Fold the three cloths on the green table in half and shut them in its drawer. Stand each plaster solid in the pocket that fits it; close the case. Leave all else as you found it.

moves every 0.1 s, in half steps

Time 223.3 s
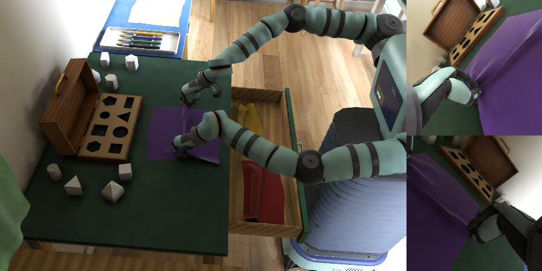C550 R495718478499600500400499508000t507532602i518539604m503542606e580645509 L491725427499600500600501492000t517460600i517450603m505473598e575675381

Rt501505498i499496498m500496498 Li499523489
Rt502521489i498485492m501491494
Rt505533478i497477485m501486491
Rt504526484i498484490m501488493 Lt502472480i499524488
Rt503515492i500496498m500489494
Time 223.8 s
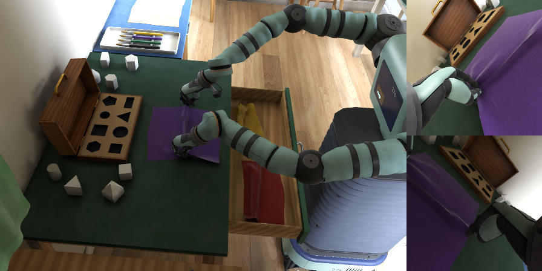C550 R495718478499600500400499508000t506544596i515523595m504545607e580645509 L491725427499600500600501492000t517460601i518450604m505474598e575675381

Rt502503499i501507504m500490495
Rt501495503i501511506m501493497
Rt501488505i501513506m502496498
Rt501488505i501511506m501496498
hold
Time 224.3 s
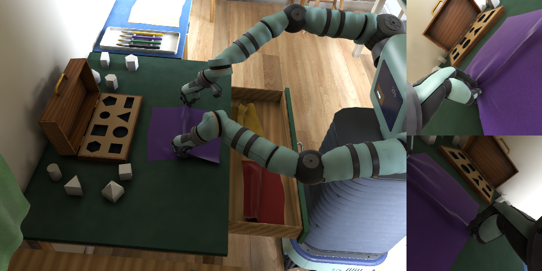C550 R495719478499600500400499508000t507535600i517538604m503543606e580645509 L491725427499600500600501492000t517460601i518450604m505474598e575675381

hold
Rt500497501m500498499
Rt501514495i499490495m500493497
Rt503528484i498480488m501488493
Rt505534477i497476484m502486491
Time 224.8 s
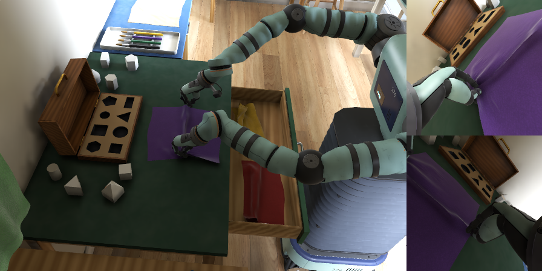C550 R495718478499600500400499508000t506539599i516528599m503543606e580645509 L491725427499600500600501492000t517460601i518450604m505474598e575675381

Rt504524485i498487491m502488492 L503494501
Rt503513493i500501500m502488493 L503486501
Rt502500500i501508505m502489494 L504478499
Rt501493503i502512507m502492496 L504472499
Rt500486506i502514508m503495498 L504472500
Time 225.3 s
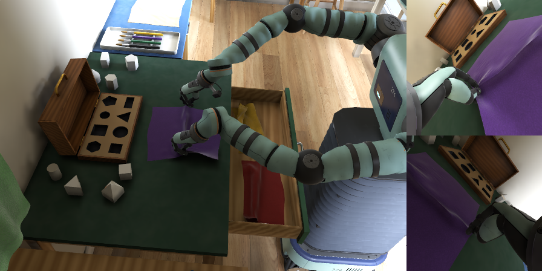C550 R495719478499600500400499508000t507543597i516530600m503545607e580645509 L491721427499600500600501492000t517458600i518450604m505474598e575673380

Rt500486506i502512506 L504474500
Rt499489505i501507503 L504482500
Rt500494502 L504490499
hold
Rt501514494i499493496m500494496
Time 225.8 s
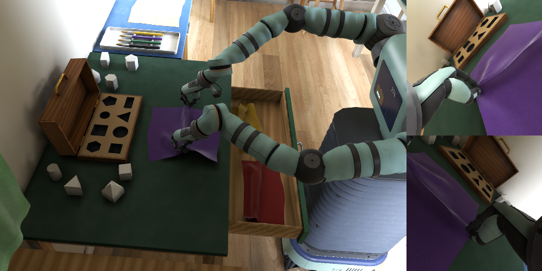C550 R495719478499600500400499508000t506531602i517536603m504541606e580645509 L491718427499600500600501492000t517458600i518450604m505474598e575672380

Rt503529484i498484490m501489493
Rt505534477i497480485m501486491
Rt504525484i499489491m502487492
Rt504514492i500501500m502487493
Rt502505498i501507506m502488494
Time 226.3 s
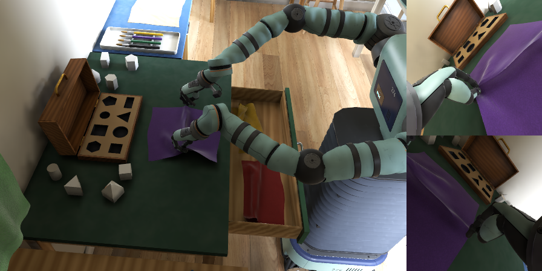C550 R495719478499600500400499508000t506546594i516522595m503545607e580645509 L491718427499600500600501492000t517458600i518450604m505474598e575672380

R501498497t500495502i502516509m501497497
R499500496t499478507i503530510m499510499
R498502494t497469507i502537507m499517499
R500502496t498470506m499515500
Rt502481503i500518500m500512500
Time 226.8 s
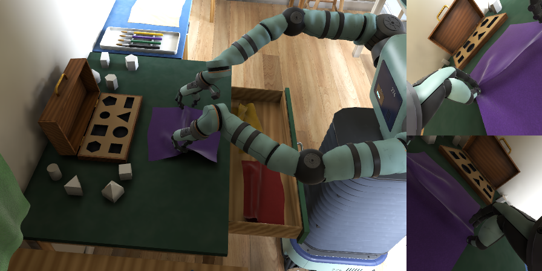C550 R494720477499600501400499508030t504518602i518561606m504560607e579647508 L491718427499600500600501492000t517458600i518450604m505474598e575672380

R504498499t504491501m499506499
Rt505497501
hold
R504496500t503501501
hold
Rt502501501
hold
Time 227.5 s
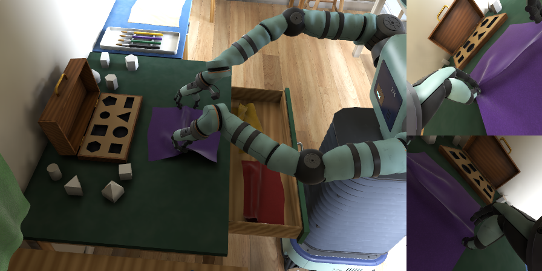C550 R494720477499600500400499508039t511513604i518565606m503565606e579648507 L491718427499600500600501492000t517458600i518450604m505474598e575672380

hold
R504506500t501500500
R504514500
R504516500t502501500
R504516500
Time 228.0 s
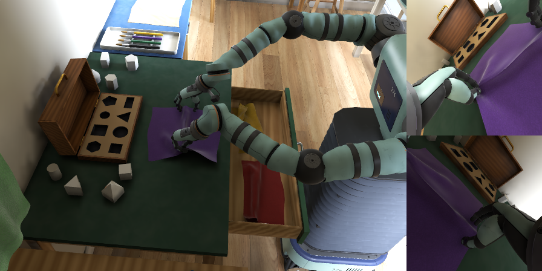C550 R494723477499600500400499508038t512514604i518565606m503565606e579650507 L491718427499600500600501492000t517458600i518450604m505474598e575672380

R504514500
R504510500
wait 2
R504504500
hold
Rt500502501i500496500m500497500
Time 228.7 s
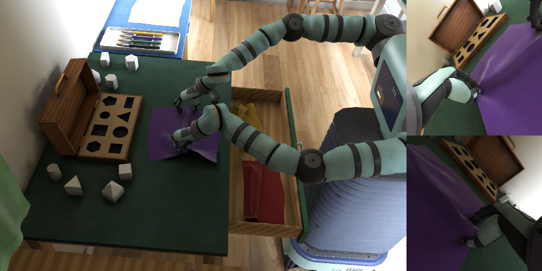C550 R494725477499600500400499508038t513514604i518565606m503565605e579652506 L491718427499600500600501492000t517458600i518450604m505474598e575672380

Rt500505500i500494500m500495500
hold
R504504500t500505500i500494500m500495500
Rt500505500i500493500m500495500
Rt500501500m500495500
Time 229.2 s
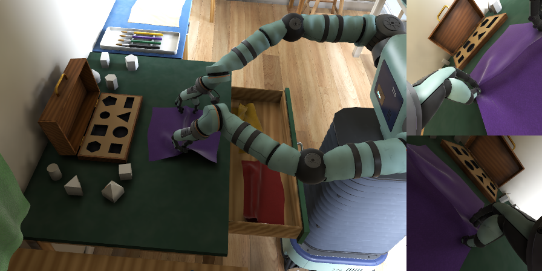C550 R494725477499600500400499508032t513515605i518560606m503559605e579652506 L491718427499600500600501492000t517458600i518450604m505474598e575672380

Ri500497499m500495500
Rm500494500
Rm500494500
Rt500502500i500499500m500498500
Rt501518496i499489497m500494497
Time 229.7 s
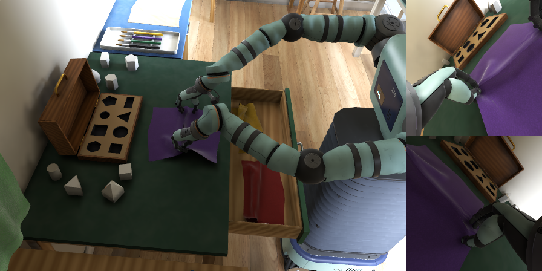C550 R493725477499600501400498508029t513515605i518557605m503555606e579652506 L491718427499600500600501492000t517458600i518450604m505474598e575672380

Rt503534488i499479492m501488495
Rt506545478i499472487m501484492
Rt505535481m501487495
Rt505528484i499482491m500490496
Ri499480490m500490496 L504496500
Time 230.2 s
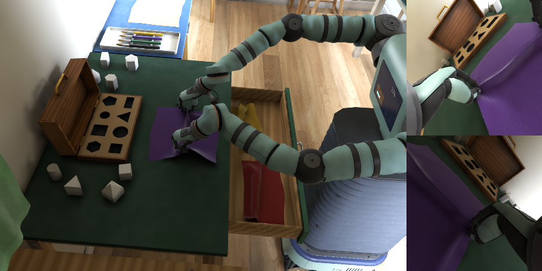C550 R493725477499600500400499508000t513533601i517546602m504545602e579652506 L491718427499600500600501492000t517458600i518450604m505474598e575672380

Rt505529482i500478489m500489495
Rt505530481i499477488m501489495
Rt505531481i498476487m501488495
Rt505532480i499475487
Rt505533479i498475486m501488494
